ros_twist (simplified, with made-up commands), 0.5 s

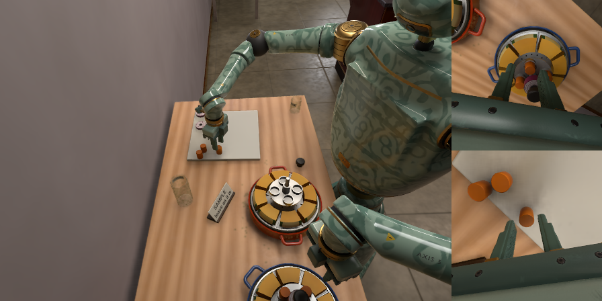R 508 -289 69, 0 0 -100, -73 -68 1, 35. L 421 301 226, 0 0 -100, -3 100 0, 36. Base. Camera 648 454 867, -15 -65 -75, -95 30 -7

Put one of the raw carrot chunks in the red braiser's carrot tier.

right_twist: {linear: {x: 0.000, y: 0.000, z: -0.042}, angular: {x: 0.00, y: 0.01, z: -0.01}}
right_gripper: {position: 0.029}
left_twist: {linear: {x: 0.000, y: 0.000, z: 0.000}, angular: {x: 0.00, y: 0.00, z: 0.00}}
left_gripper: {position: 0.036}
cmd_vel: {linear: {x: 0.000, y: 0.000}, angular: {z: 0.000}}
